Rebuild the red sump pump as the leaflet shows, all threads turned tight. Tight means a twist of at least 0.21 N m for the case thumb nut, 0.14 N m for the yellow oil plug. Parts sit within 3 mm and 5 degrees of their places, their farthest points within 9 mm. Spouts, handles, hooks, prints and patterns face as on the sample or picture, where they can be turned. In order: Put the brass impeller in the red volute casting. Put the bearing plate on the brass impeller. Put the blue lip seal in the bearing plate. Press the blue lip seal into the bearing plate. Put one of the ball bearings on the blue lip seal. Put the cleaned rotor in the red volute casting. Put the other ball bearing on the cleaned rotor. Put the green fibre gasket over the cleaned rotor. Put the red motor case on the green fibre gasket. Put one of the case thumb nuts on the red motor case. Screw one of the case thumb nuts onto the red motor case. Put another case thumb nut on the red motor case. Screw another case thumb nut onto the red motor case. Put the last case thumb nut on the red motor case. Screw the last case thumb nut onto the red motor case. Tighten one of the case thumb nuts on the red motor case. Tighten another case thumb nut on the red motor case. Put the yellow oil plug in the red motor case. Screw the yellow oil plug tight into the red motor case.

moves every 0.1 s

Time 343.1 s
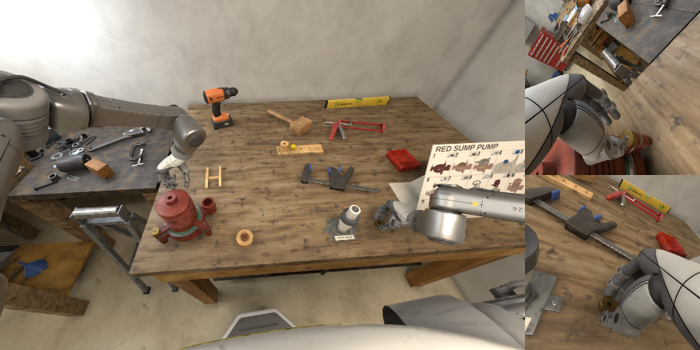C549 R611660330489599503524500597019t516532633i526569635m506567635r489544564e654549258 L426639360508598479600492500031t515473634i525425635m507426635r489456571e400540317

Rt501518494r500501497
Rt501518494
Rt501518494r500501498
Rt501518494
R500494499t500518494r500502499 L498495499
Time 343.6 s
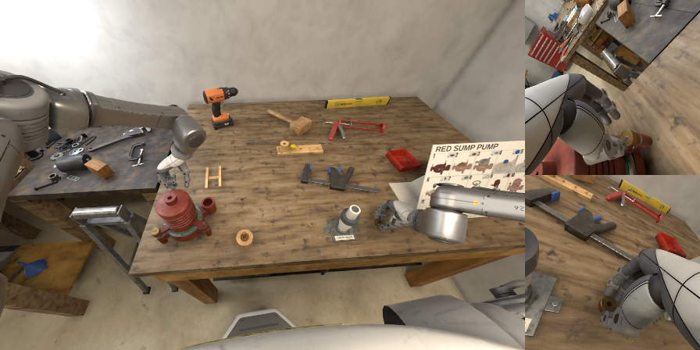C549 R611660330488599503524500597019t516532633i525569635m506567635r489545561e654549258 L426639360508598479600492500031t515473634i525425635m507426635r489456571e399540317

R500485500t500518494 L497486501
R500474501t500518494 L495476503
R500464501t500518494 L493467505501501499500
R500458501t500518494 L491464505504503499500
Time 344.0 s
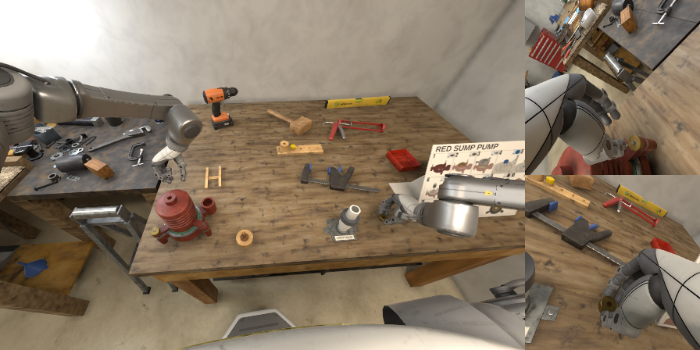C549 R611652330488599503524500597019t516532633i525569635m506567635r489547560e653538258 L425632361508598480600492500031t515473634i525425635m507426635r489456571e397534315

R500456502t500518494 L489468502508507499500
R499455505t500518494 L488474499511509498500e482474483
R496456508t500518494 L489480497512510498500
R492460514t500518494 L489485496513511498500
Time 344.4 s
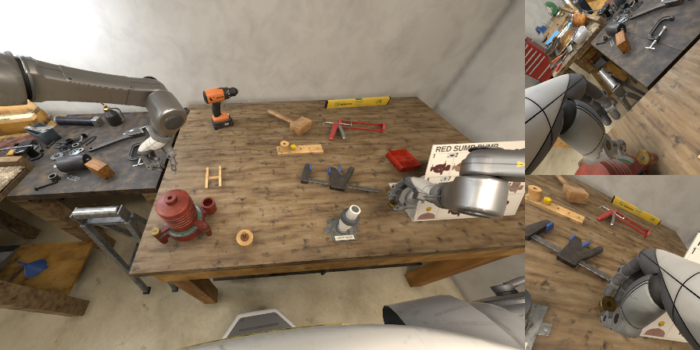C549 R611633333489599503524500597019t516532633i525569635m506567635r489547560e649519258 L421619363509599492599490488031t515473634i525425635m507426635r489456571e389522308

R488465520t500518494 L489488496513512498500
R486470523t500518494 L489489496513511498500
R486477522t500518494 L489489496513511498500
R488483517t499518494 L490489496513511498500
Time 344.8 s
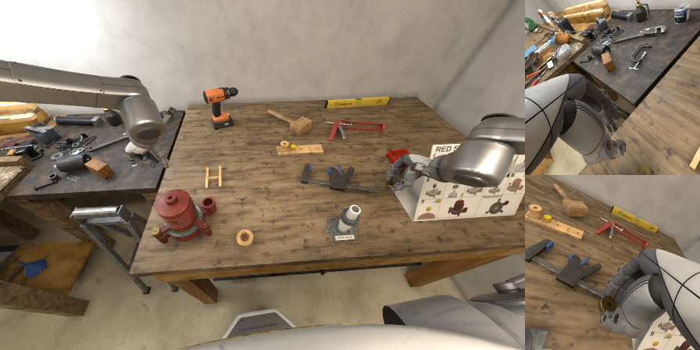C549 R607619342489599503524500597019t516532633i525569635m506567635r489547560e649519259 L417614363512599510595491469031t515473634i525425635m507426635r489456571e379517298

R491488511t499518494 L490489495513511498500
R494492506t499518494 L489489495513511497500
Rt499518494 L488489495513511497500
Rt499518494 L489490496512510498500
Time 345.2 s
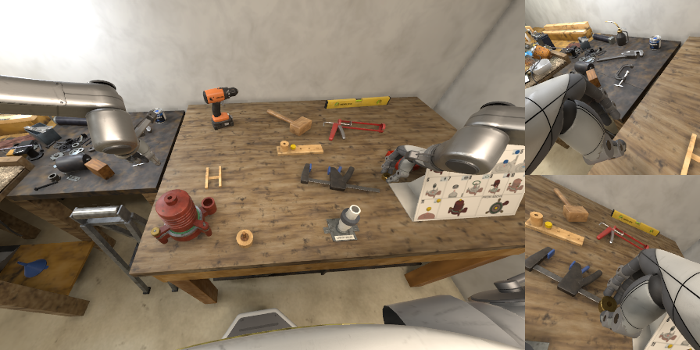C549 R603614347488599503524500597019t516532633i525569635m506567635r489547560e650523260 L412608362520594528586497449031t515473634i525425635m507426635r489456571e369515286

Rt499518494 L492493497509508498500
Rt499518494 L495496498506505499500
Rt499518494
Rt499518494 L500499499
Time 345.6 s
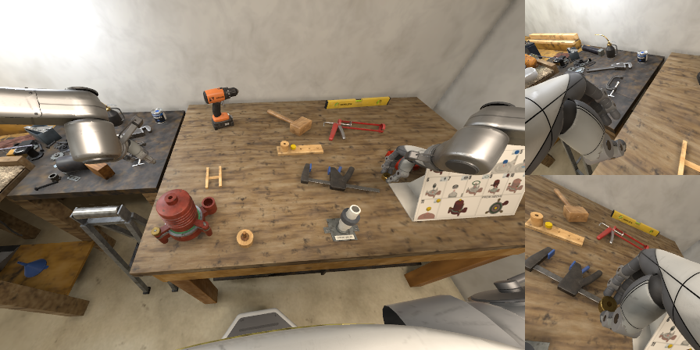C549 R604614348488599503524500597019t516532633i525569635m506567635r489547560e650523260 L410606362524591535582501442031t515473634i525425635m507426635r489456571e365516280

Rt499518494
Rt498518494
Rt498518494 B500500501
Rt498518494 B501499505
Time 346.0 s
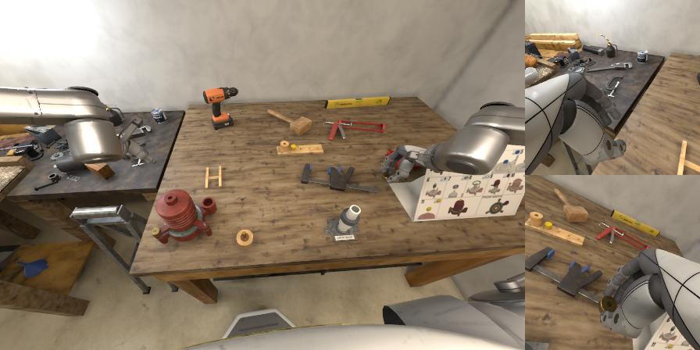C549 R604614347488599503524500597019t516532633i525569635m506567635r489547560e650523260 L410606362524591535582501442031t515473634i525425635m507426635r489456571e365516279

Rt498518494 B501498510
Rt498518494 L499500499 B502498513
Rt498518494 B502498513
Rt498518494 B502498511
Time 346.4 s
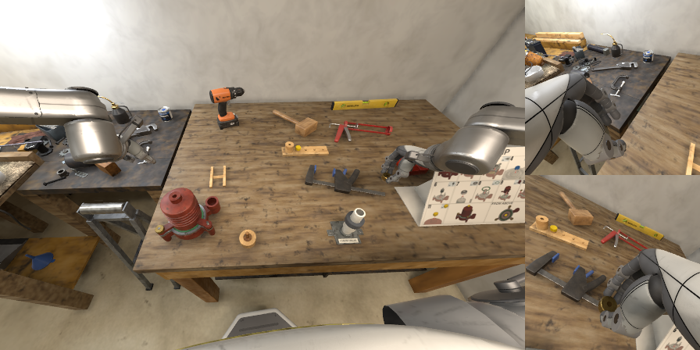C549 R604614348488599503524500597019t516532633i525569635m506567635r489547560e650523261 L410606362524591535582501443031t515473634i525425635m507426635r489456571e365516279

Rt498518494 B501499507
Rt498518494
Rt498518495
Rt498518495
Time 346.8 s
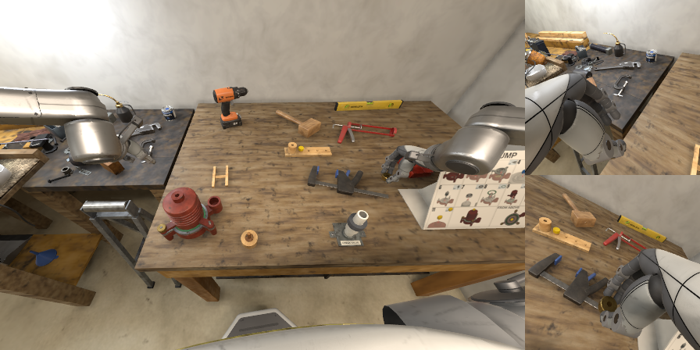C549 R604614347488599503524500597019t516532633i525569635m506567635r489547560e650522260 L410606362524591535582501442031t515473634i525425635m507426635r489456571e365516279

Rt498518494
Rt498519494
Rt497519494
Rt497519494
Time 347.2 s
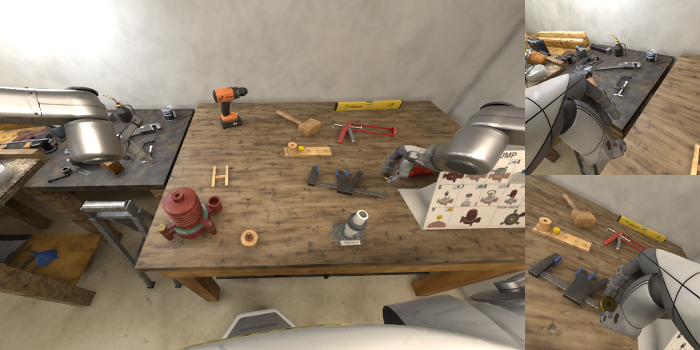C549 R604615347488599503524500597019t516532634i525568635m506567635r489547560e650523260 L410606362524591535582501443031t515473634i525425635m507426635r489456571e365516279

Rt497519494
Rt497519494
Rt497519494
Rt497519494
Rt497519494
Rt497519494m501492497
Rt497519494
Rt497519494
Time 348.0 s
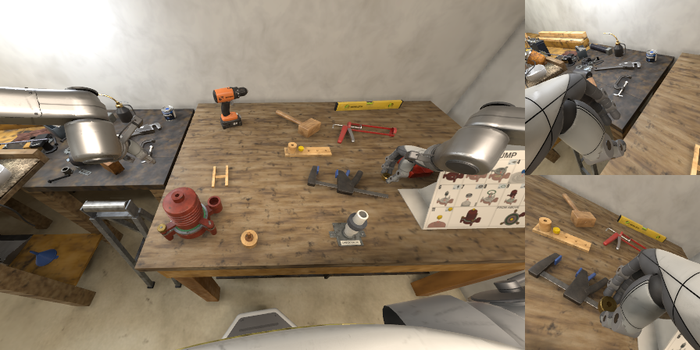C549 R604614347488599503524500597019t516532634i525568635m507567635r489547560e650523260 L410606362524591535582501443031t515473634i525425635m507426635r489456571e365516280

Rt497519494
Rt497519494
Rt497519494
Rt497519494
Rt497519494
Rt497519494
Rt497519494
Rt497519494
Rt497519494
Rt497519494
R496499498t497519494
R486499498500499500500t497519494
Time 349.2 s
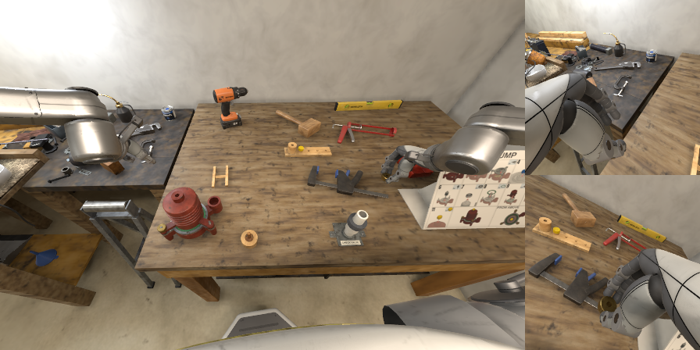C549 R603615347488599503524500597020t516532634i525568635m508567635r489547560e650523260 L410606362524591535582501443031t515473634i525425635m507426635r489456571e365516280

R473499498500498500500t497519494
R460499498500498500500t497519494
R451500498500497500500t497519494
R447500499500496500500t497519494
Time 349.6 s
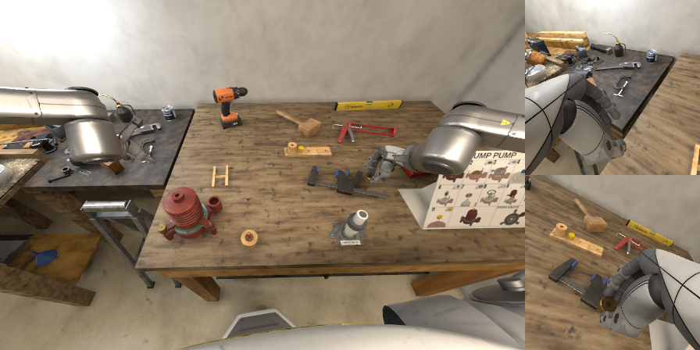C549 R587615347488599502521500598020t516532634i525568635m508567635r489547560e652539267 L410606362524591535582501443031t515473634i525425635m507426635r489456571e365516280

R445500499500497500500t497519494
R445500498500497500500t497519494
R445499497501496500500t497519494m499491496
R445500497500496500500t497519494
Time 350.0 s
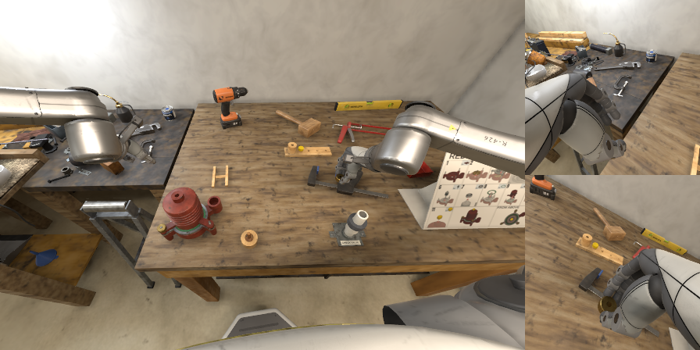C549 R566615347488599502517500599020t516532634i525568635m508567635r489547560e645562285 L410606362524591535582501443031t515473634i525425635m507426635r489456571e365516279

R446500497500497500500t497519494
R446500496500497500500t497519494
R446501494500496500500t497519494
R446502492500496500500t497519494
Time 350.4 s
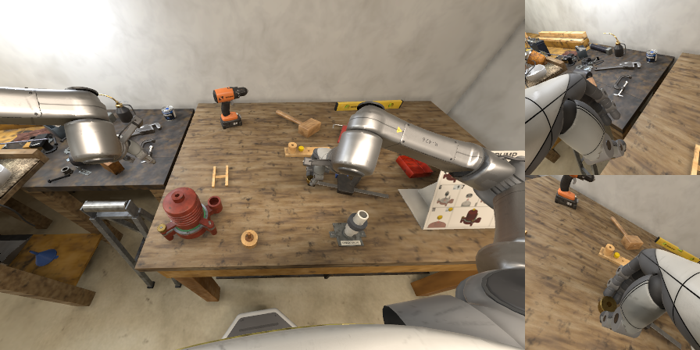C549 R540616346488599501511500599019t516532634i525568635m507567635r489547560e629576305 L411606362524591535582501443031t515473634i525425635m507426635r489456571e365516279

R447502490500496500500t497519494
R447502488500496500500t496519494e450510536
R448503487500497501500t496519494e450493537
R449504486500497501500t496519494e449481536
